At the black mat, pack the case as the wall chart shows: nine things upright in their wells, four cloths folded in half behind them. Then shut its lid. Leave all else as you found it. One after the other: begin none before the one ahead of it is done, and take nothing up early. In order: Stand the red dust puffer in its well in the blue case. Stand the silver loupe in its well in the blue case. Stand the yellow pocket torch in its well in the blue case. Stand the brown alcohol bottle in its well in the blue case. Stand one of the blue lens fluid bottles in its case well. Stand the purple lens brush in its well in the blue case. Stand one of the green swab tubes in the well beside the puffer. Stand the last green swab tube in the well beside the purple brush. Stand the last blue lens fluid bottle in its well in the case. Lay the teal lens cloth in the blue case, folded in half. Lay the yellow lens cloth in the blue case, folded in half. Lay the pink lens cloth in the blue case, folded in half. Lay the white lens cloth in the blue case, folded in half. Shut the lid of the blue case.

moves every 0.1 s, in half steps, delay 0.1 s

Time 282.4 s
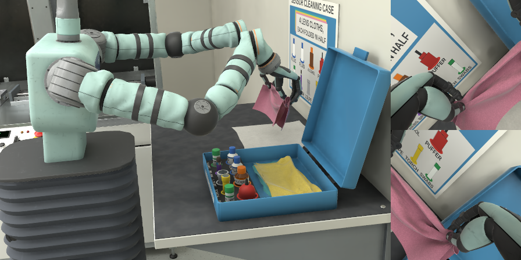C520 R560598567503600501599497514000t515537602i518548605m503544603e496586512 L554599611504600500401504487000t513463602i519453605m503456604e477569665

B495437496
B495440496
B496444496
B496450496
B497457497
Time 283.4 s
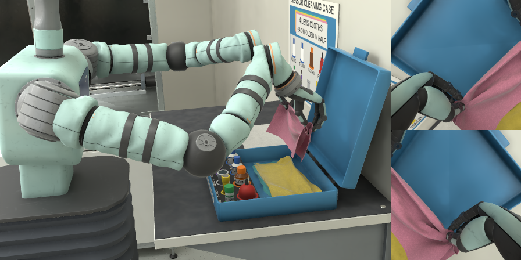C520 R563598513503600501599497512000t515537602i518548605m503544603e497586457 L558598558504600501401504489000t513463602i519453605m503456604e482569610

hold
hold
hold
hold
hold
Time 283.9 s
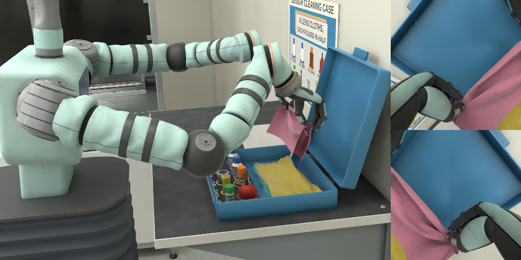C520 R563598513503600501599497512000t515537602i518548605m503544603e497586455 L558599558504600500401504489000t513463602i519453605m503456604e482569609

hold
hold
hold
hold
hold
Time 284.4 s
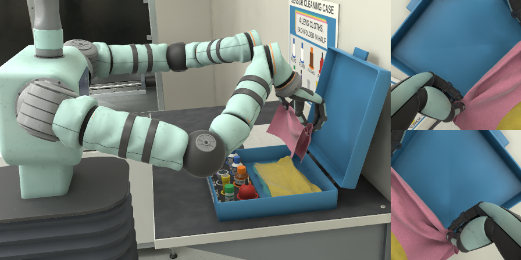C520 R563598513503600501599497512000t515537602i518548605m503544603e497586455 L558598558504600500401504489000t513463602i519453605m503456604e482569609

R495498499 L495498499
R493500500 L493500500
R490502499 L490502499
R487504498 L487504498
R482506497 L482506497
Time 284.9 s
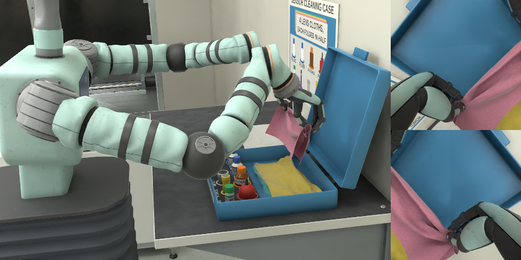C520 R561599513503600501599497512000t515537602i518548605m503544603e497587455 L557599558504600500401504489000t513463602i519453605m503456604e481569609

R477510497 L477510497499500503500
R475512496499500503500 L475512496
R475512496 L473512497
R474514494 L473512497501500502500
R472512495500502500500 L474512494
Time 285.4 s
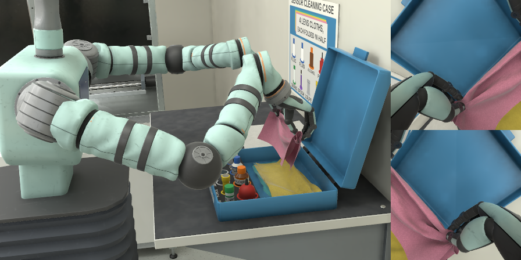C520 R556603512502600501599498512000t515537602i518548605m503544603e495591452 L551603557503600500401503489000t513463602i519453605m503456604e480571612

R473514497 L474512494
R475514496499500503500 L473512497
R475514496 L473512497499500503500
R473512497 L473512497
R473514497 L473512497
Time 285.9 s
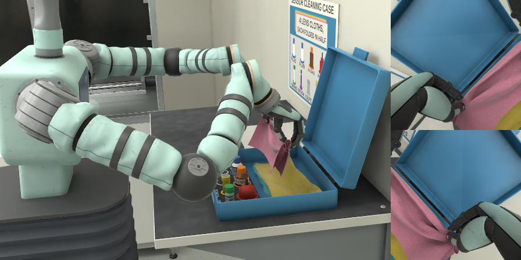C520 R549608511502600501599498512000t515537602i518548605m503544603e493596449 L544607556501600500401501489000t513463602i519453605m503456604e478574615

R475514496499502503500 L474512494501500502500
R475514496 L475514496
R475514496 L477516497499500503500
R477516497 L482518497499500505500
R480520498499500503500 L487522498500500507500
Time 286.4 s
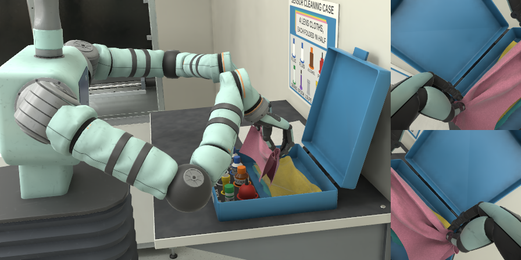C520 R542613510501600500599499511000t515537602i518548605m503544603e490600447 L537612555500600500401500489000t513463602i519453605m503456604e476576617

R487522498499500505500 L496526500500500507500
R495526499498500508500 L503526501498500508500
R500526500498500508500 L507524500499500510500
R503524501500500507500 L510524501499500510500
R507524500501500509500 L513522502499500510500
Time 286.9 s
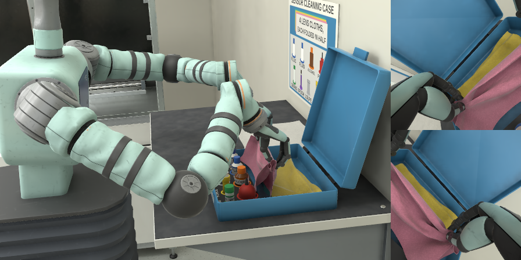C520 R541620510494600499599506511000t515537602i518548605m503544603e488603446 L538620555491600499401491489000t513463602i519453605m503456604e476579615

R512524500500500512500 L514520501499500510500
R514520501498500513500 L514520501499500510500
R515518503498500513500 L517520502499500510500
R517520502500500512500 L518520503499500510500
R520518502499500510500 L518518503500500507500
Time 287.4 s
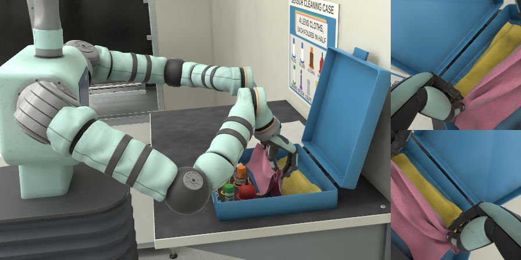C520 R544627511483598498598517510000t515537602i518548605m503544603e489602450 L542627556481598498403481489000t513462602i519453605m503456604e478581611

R520516502499500510500 L519516501500500507500
R520516502499500510500 L520516502500500507500
R520516502500500507500 L520516502500500507500
R523514503500500507500 L520516502500500507500
R522514501500500507500 L520514502500500507500
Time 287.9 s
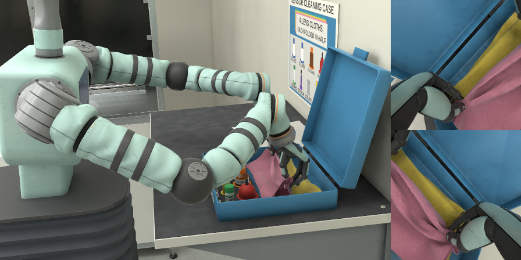C520 R551633511473596497596527510000t515537602i518548605m503544603e491600455 L548632556472596497405472489000t513462602i519453605m503456604e480583604

R523512503500500507500 L520514502499500505500
R522512501500500507500 L520514502499500505500
R517510502499500505500 L518512503499500505500
R513508502499500503500 L514508501500500504500
R510504501499500503500 L510504501499500503500
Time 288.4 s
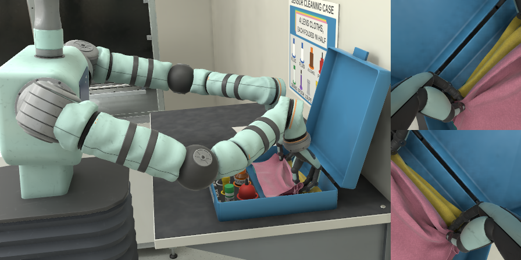C520 R557637512466594496593534510000t515537602i518548605m503544603e493596462 L554637557466594496407466490000t513462602i519453605m503456604e483583596

R507502500 L504502500
L501500502501500502500
R500496500500502500500 L498498501
hold
L497496499501500497500
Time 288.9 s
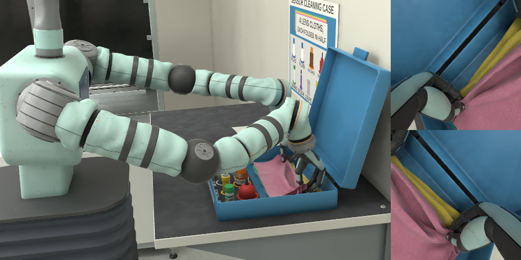C520 R559638512464593496593536510000t515537602i518548605m503544603e494594465 L556638557464593497407464490000t513462602i519453605m503456604e484582591

hold
hold
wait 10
R496494500501498497500 L496494500499500498500t502486494
R496492500500498496500t500507497i499491496m501500500 L496492500498500497500t501492497i498508497m501501500
R497492499500500493500t498494501i499501499m500507502 L498492501500500493500t500506501i499498500m500493501
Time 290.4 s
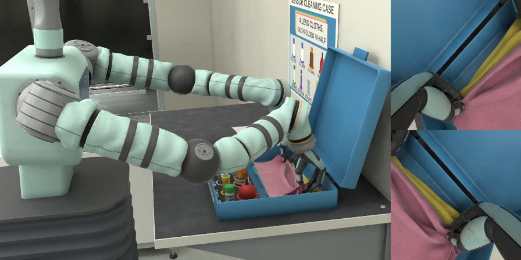C520 R559638512465594496593535510000t515537602i518548605m503544603e494594464 L556638557465594497407465490000t513462602i519453605m503456604e484583592

R500492500502500487500t498487502i500506500m500510502 L498492501502500487500t499513502i499493500m500489501
R503492501503500482500t498485503i500507501m500510502 L498492501502500483500t500515502i500492500m500489501
R503494501504500479500t499489502 L501494502501500478500
R507494500503500477500t500495501 L504494500501500478500t500505501m500498501
R510496501501500478500t500499500 L507494500501500478500
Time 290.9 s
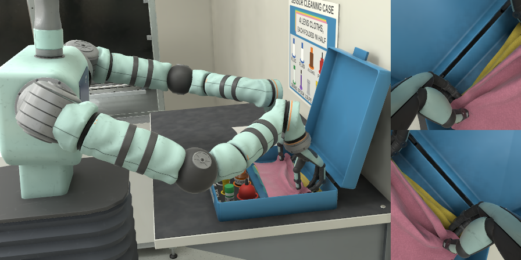C520 R560637512478598498597522511018t513524604i518555606m504555605e493598460 L557637557478598497403478490017t513475604i518446605m503445605e482584598

R510494501502500476500 L508494502504500475500
R510492501504500475500 L509494504504500475500m500498500
R508488502504500475500 L505488501502500476500m500498500
R505484501503500477500 L504484500501500478500m500496500
R502478499501500486500 L500478500501500486500
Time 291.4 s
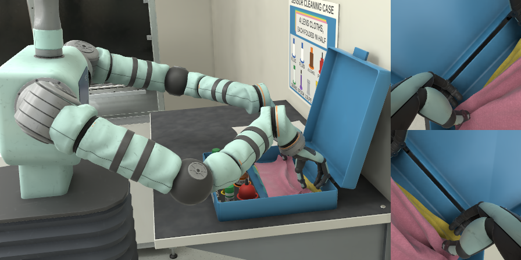C520 R564635513501600500599499511020t513523604i518555606m504556605e490601455 L560635558501600500401501489019t513477605i518444605m503446605e479587604

R497470499500500493500t500497500i500502500m500502500 L497470499500500493500t500502499i500498500m500495500
R493464500i500503500m500503500 L495464499501500497500t500503499i500497500
R488458500i500502500m500502500 L490458499t500503500m500498500e506478506
R483450498t500494500i500506500m500506500 L486452499t500506500i500494500m500496500
R480450498499500503500m500505500 L483450498499500503500
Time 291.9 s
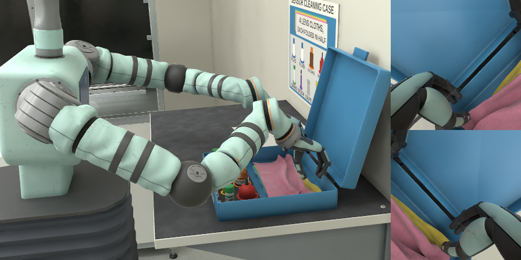C520 R564628513508600501599492511024t512521604i518558606m504558605e490601453 L560628557508600500401508489025t513479604i518442605m503441605e479584607

R486468496 L487466498
R495488499
hold
hold
hold
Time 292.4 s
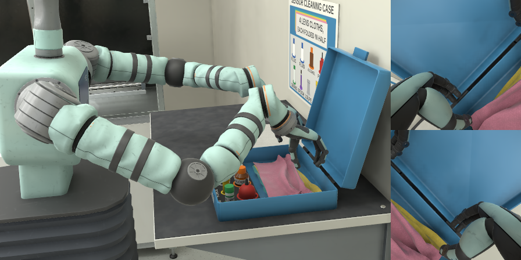C520 R561621512507600500599493511034t512516604i518563606m504563605e491599452 L558621557507600500401507489033t513484604i518437605m503438605e479581609

hold
R494498501 L497496502
R491500505501500502500 L496496505
R489504509500500504500 L496496509
R484506512499500505500 L496496514501500502500
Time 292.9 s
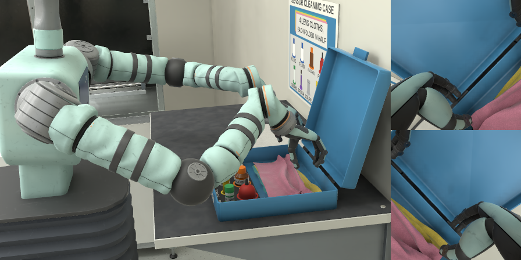C520 R561621513507600501599493511034t512516604i518563606m504563605e491600453 L558621558507600500401507489034t513484604i518437605m503438605e479581609

R478508518498500508500 L495494519
R474512522499500510500 L495494524
R472512523499500510500e500500516 L493494525
R472514523499500510500 L493494525
R474512522499500510500 L493494525
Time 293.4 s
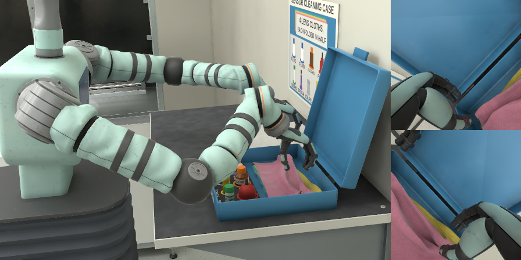C520 R555625518499600500599501511034t512516604i518563606m504563605e491601456 L557620563506600501401506489034t513484604i518437605m503438605e477580613

R474514522500500512500 L493494525
R474514522500500512500 L494494522501500502500
R475514521499500510500 L495494524
R479520519501500509500 L495494524
R484524516501500509500 L494494522
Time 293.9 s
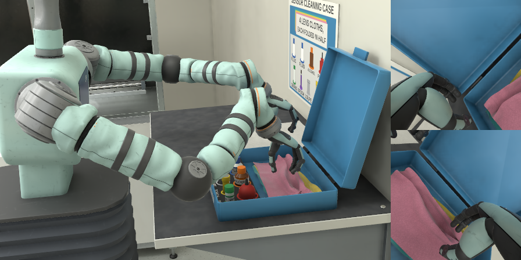C520 R548630524489599499599511511034t512516604i518563606m504563605e490602462 L556620570506600501401506489034t513484604i518437605m503438605e475580618

R491524512500500507500 L495494519
R495518507 L495496515
R498512504499500503500 L496496509499500503500
R498506501 L498496504
L498496501
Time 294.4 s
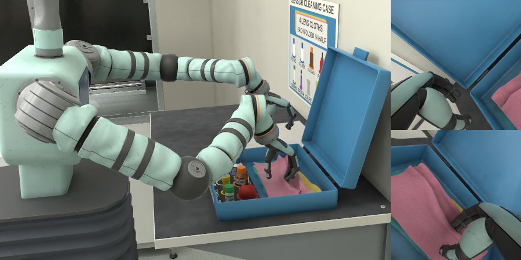C520 R546636528483598498598517510034t512516604i518563606m504563605e489604465 L555619575505600501401505489034t513484604i518437605m503438605e473579621

L497496499
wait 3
R499498498
R498498497
hold
L498496497
hold
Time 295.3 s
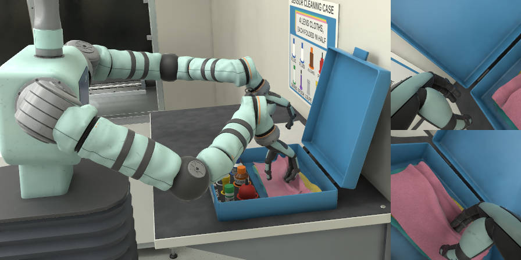C520 R546637528483598498598517511034t512516604i518563606m504563605e489604465 L555619575504600501401504490034t513484604i518437605m503438605e473579621

hold
R502496499
R504498500
R509498499501500497500
R513498499
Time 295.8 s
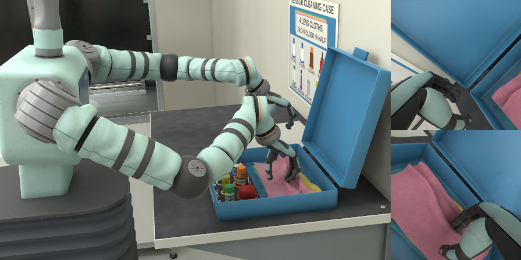C520 R547637528483598498598518511034t512516604i518563606m504563605e489603465 L556619575504600501401504490034t513484604i518437605m503438605e473579621

R517498502501500497500
R520498502500500496500
R522498501500500493500
R522498501
R521498500500500493500
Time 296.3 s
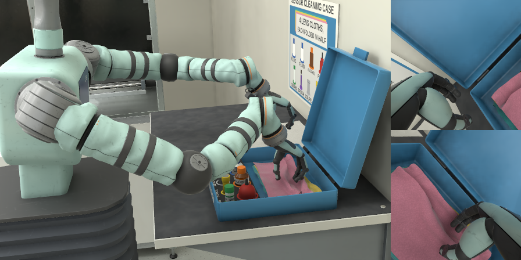C520 R553637528486599498598514511034t512516604i518563606m504563605e490601467 L556619575504600501401504490034t513484604i518437605m503438605e473579621

R519498501501500490500
R519498501501500490500
R517494502501500490500
R509484499501500490500
R501476497501500490500
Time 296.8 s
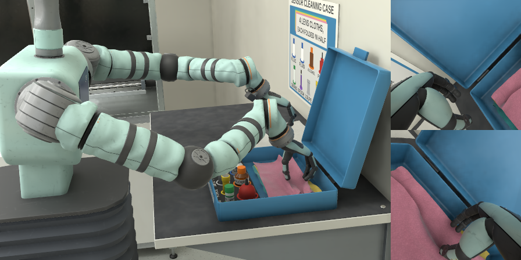C520 R559637529494600499599507511034t512516604i518563606m504563605e491599469 L556619575504600501401504490034t513484604i518437605m503438605e473579621

R496472498502500492500
R495472499502500492500
R497472499
R497474499501500497500
R497472499500500496500
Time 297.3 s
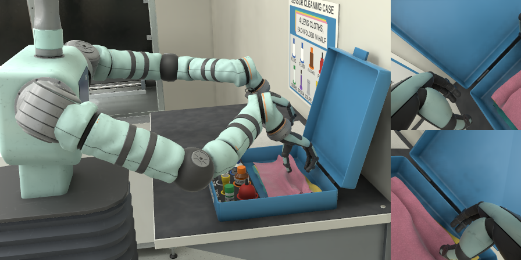C520 R559631529501600500599499511034t512516604i518563606m504563605e492599466 L555619575504600501401504490034t513484604i518437605m503438605e473579621

R496472498
R496472498501500497500
R497472499501500497500
R497474499501500497500
R497478499501500497500e507488496
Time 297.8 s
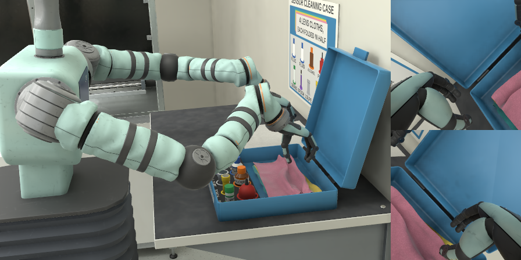C520 R559624529504600500599496511034t512516604i518563606m504563605e492598466 L555619575504600501401504490034t513484604i518437605m503438605e473579621

R496484498
R496490498
hold
R497496499
hold
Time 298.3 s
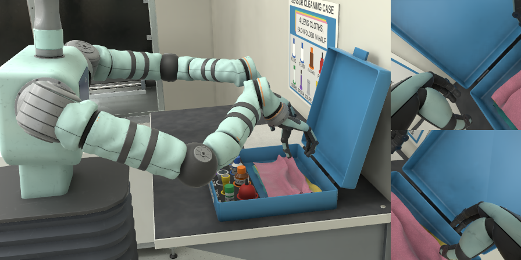C520 R559621529505600501599495511034t512516604i518563606m504563605e493596465 L556619575504600501401504490034t513484604i518437605m503438605e473579621

hold
B500503500
B501511500
B502522499
L498500508499500498500 B502533499
B503544499
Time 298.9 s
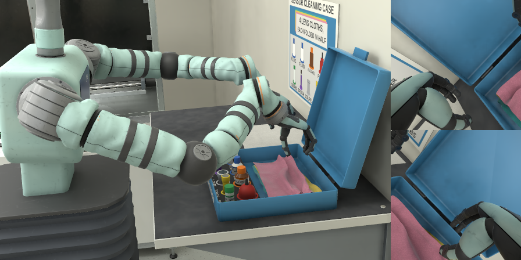C520 R559621534505600501599495510034t512516604i518563606m504563605e493596470 L555619580504600501401505490034t513484604i518437605m503438605e473579626

B504552498
B504558498
B504562499
L497496499 B505564498
B505563498
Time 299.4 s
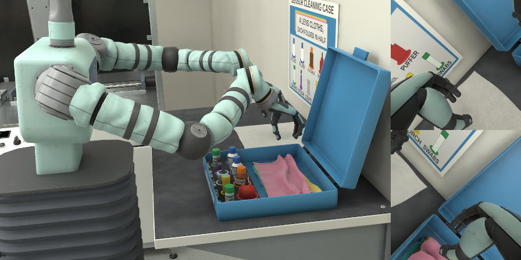C520 R558621565505600501599495510034t512516604i518563606m504563605e491596499 L554619612505600501401505490034t513484604i518437605m503438605e472579655

B504560499
B504555499
B503548498
B503538499
B502527499
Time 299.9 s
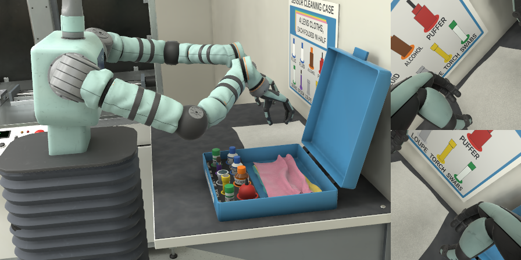C520 R556621595505600500599495509034t512516604i518563606m504563605e490596529 L554620642505600500401505491034t513484604i518437605m503438605e471579686

B501515500
hold
hold
hold
hold
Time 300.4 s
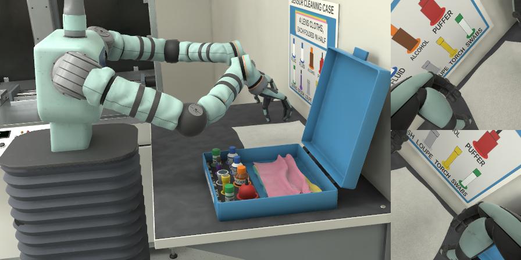C520 R556621600505600501599495509034t512516604i518563606m504563605e490596537 L554619646505600501401505491034t513484604i518437605m503438605e472579693

hold
hold
hold
hold
R498498497 L498498497t500501500m500499500
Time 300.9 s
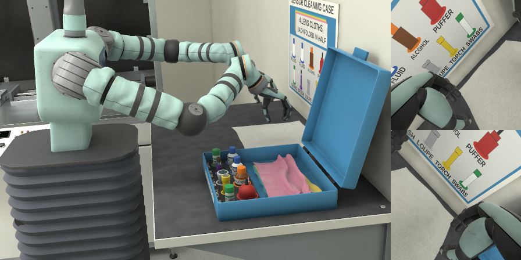C520 R556621600505600500599495509034t512516604i518563606m504563605e490596537 L553619647505600501401505491034t513484604i518437605m503438605e471579694

R499502498t500498500i500502500m500502500 L499502498t500503500i500498500m500497500
R500506500t500497500m500503500 L500508500
R503510501t500498500m500502500 L500512500t500503500i500497500m500497500
R504516500t500495500i500505500m500505500 L503516501t500504500i500496500m500496500
R506520499t500498500i500502500m500502500 L504522500t500503500i500497500m500498500
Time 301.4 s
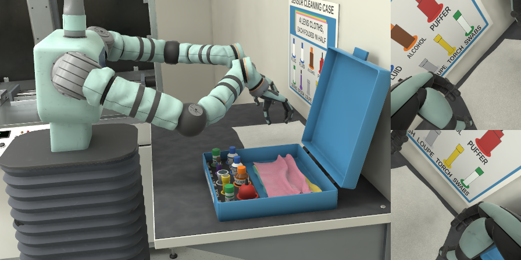C520 R557624600505600501599495509039t512514604i518565606m503565605e489597538 L554622647505600501401505491039t512487604i518435605m503434605e471581693

R508526498501500502500t500493500i500507500m500506500 L504528500500500500500t500507500i500493500m500493500
R509530499t501498500i500502500m500501500 L504532500t500502500i500498500m500498500
R507530500t501493500i500507500m500506500 L504534500501500502500t500507500i500494500m500493500
R504532500t500498500i500502499m500502500 L504534500t500502500i500499500m500499500
R504532500500500500500t500493500i500507499m500507500 L502534499500500500500t500507500i500493500m500494500
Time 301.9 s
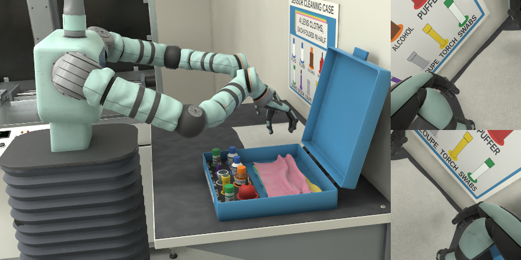C520 R560632601504600501599496509052t513507604i518572606m503571605e489598539 L556631647504600501400504491052t512493604i518428605m503428605e471585691

R502530499t500493500i500507500m500507500 L500534500t500507500i500493500m500493500
R499528498m500507500 L500530500
R499524498t500496500 L499524498
R499518498 L497520499
R499512498 L497516499
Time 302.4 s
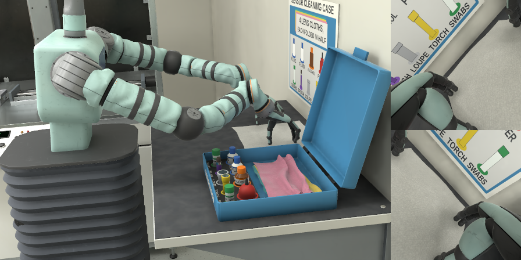C520 R561641601504600501599496509067t513500605i518580606m503579606e487600541 L557641647504600501400504491067t512500604i518421605m503421605e471589688

R497508499 L497508499
L497502499
R497500499
hold
L499500498t501500500
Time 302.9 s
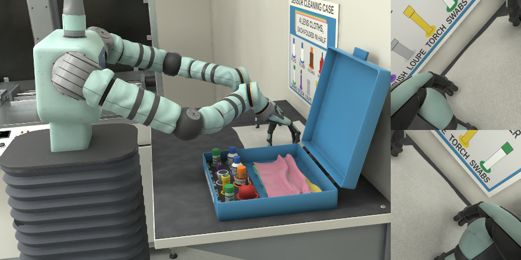C520 R561643601504600501599496509068t512500605i518580606m503579605e487601541 L557643647504600501400504491067t512500604i518421605m503420605e471591688

hold
Rt500502500i500499500m500498500 Lt501498500i500502500m500503500
R499500498t500503500i499500500m500499500 L499498498t501494501i500504501m500502500
R502500499t501509501i499496501m500497500 L502498499t500496500i500503500
R504500500t500504500i500497500m500496500 L504498500i500502500m500501500
R504500500t500503500m500495499 L506500499t501489501i500505500m500503500
R504500500t501500500i500500499m500496500 L506500499t500495500i500503500m500505500
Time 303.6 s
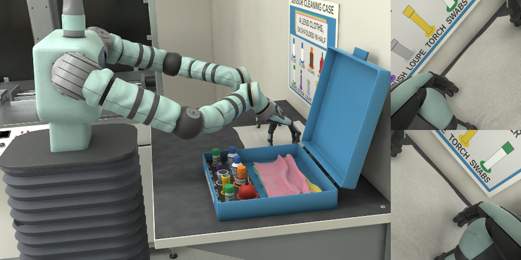C520 R562643601503600501600497509064t512500604i517576606m503576605e487600542 L557643647503600501400503491063t512499604i518425605m503423605e471591687

R506500499t501501500i500498499m500495500 L504498500t501494501i500502500m500501500
R506498499i500497499 L504500500501500497500t501487500i500505500m500503500
R504498500501500497500i500496500m500495500 L505500501t501496500i500504500m500504500
R504498500i500494500 L505500501t501500500i500504500m500505500
R503500498t500506501i500497501m500499500 L504500500i500504500m500505500
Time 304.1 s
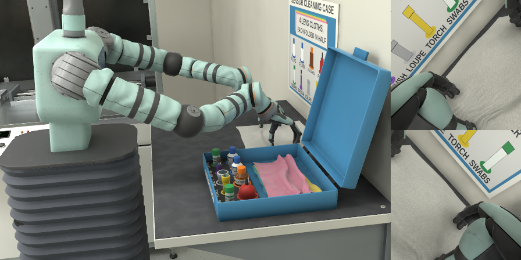C520 R563643601504600501599496509061t512498604i518573605m503569605e488599543 L559643647504600501400504491054t512496604i518431605m503428605e472590686

R505500497t500513501i500494500m500498500 L504500500499500498500m500505500
R506500499t500503501m500495500 L504500500i500505500m500505500
R504500500500500496500i500496500 L504500500501500497500m500505500
R504500500i500495500m500495500 L504500500t500494501m500501500
R505502497t501501500i500495500m500496500 L504500500t501485500i500506499m500502499
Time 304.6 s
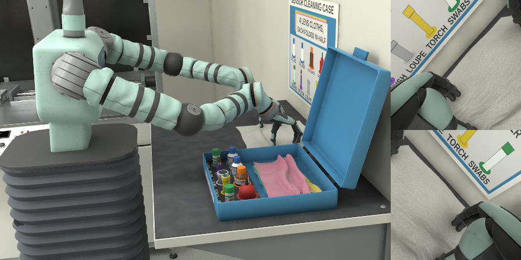C520 R564643601505600501599495509055t512498604i518566605m504564605e488599544 L560643647505600501401505491053t512501604i518436606m503435605e472590685

R505502497t501501500i500495500m500495500 L504500500t500496501i500505500m500504500
R504502500t500503501i500499500m500499500 L504500500t500499500
R504500500t500511501i500496499m500498499 L504502500501500497500i500504500m500504500
R506500499t500519501i500492498m500497499 L504502500m500505500
R506500499t501520501i500491498m500496499 L504502500i500505500m500505500
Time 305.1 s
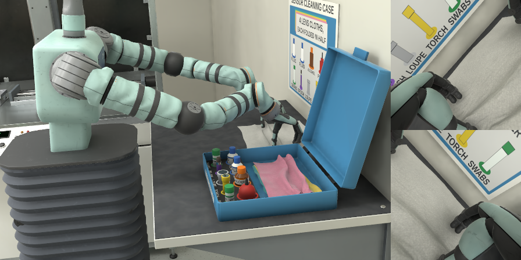C520 R566643601505600501599495509052t513496604i517560605m504560605e488598545 L562643647505600501401505491047t512501604i518442605m503440605e473590684

R504502500t501523500i500491498m500495499 L505502501m500504500
R504504500t501519499i500493499m500495499 L505502501i500504500m500505500
R506504499501500497500t500497500i500502502m500498501 L507502500t500498500i500504500m500505500
R509504499i500502502m500498501 L509504499500500496500i500505500
R509506499i500501502m500498502 L507504500i500504500m500505500
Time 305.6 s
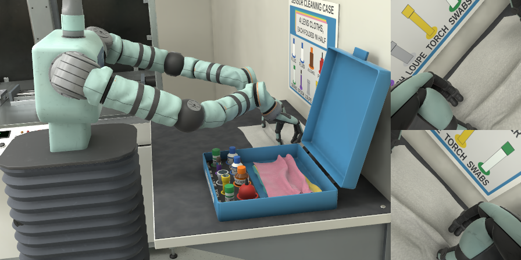C520 R567642601506600501599494509032t513508605i518551604m504554604e489597546 L563643647506600501401506491042t512503604i518448605m503447605e474590682

R504506500i500497501m500496501 L505504501t501497501i500505500m500505500
R504506500i500496500m500495500 L507504500i500505500m500505500
R506508499i500494500m500494500 L507504500t500497501i500506500m500505500
Ri500494500m500494500 Lt501497501i500506500m500505500
R499506498500502496500t501500500i500494500m500495500 Li500506499m500505500
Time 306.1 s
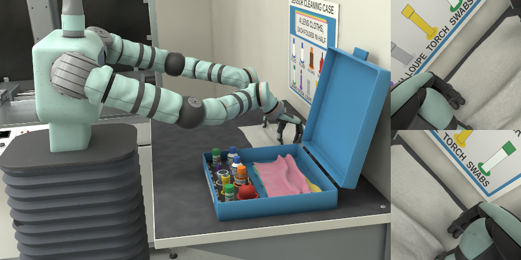C520 R569643602506600501599494509034t512501605i518548606m504548606e489595548 L565643648506600501401506491040t512508603i518455606m503454605e474590681

Ri500494499m500494499 Li500506498m500505500
R498506497499500498500t501500500i500494499m500494500 L500504500t501496501m500505500
Ri500495499m500495500 Lt501494502m500501500
R499506498t501503500i500498500m500499500 Lt501484503i499505498m500502498
Rt501510500i500496498m500498498 Lt501475503i498509496m501504497
